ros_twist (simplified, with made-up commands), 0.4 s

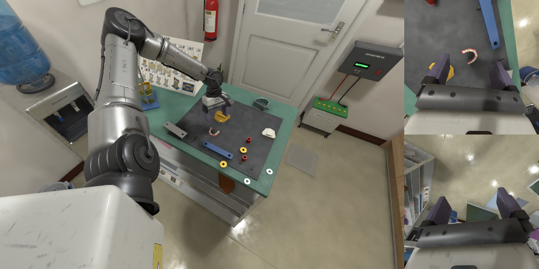R 479 -335 299, 0 0 -100, 0 -100 0, 94. L 296 580 135, 11 -33 -94, -94 -33 0, 81. Base. Head 83 53. Camera 169 74 675, 7 60 -80, 99 -12 0

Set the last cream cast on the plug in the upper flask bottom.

right_twist: {linear: {x: 0.000, y: 0.000, z: 0.000}, angular: {x: 0.00, y: 0.00, z: 0.00}}
right_gripper: {position: 0.094}
left_twist: {linear: {x: 0.260, y: -0.059, z: -0.012}, angular: {x: 0.01, y: 0.00, z: -0.90}}
left_gripper: {position: 0.081}
cmd_vel: {linear: {x: 0.000, y: 0.000}, angular: {z: 0.000}}
head: {pan: 0.00, tilt: 0.00}
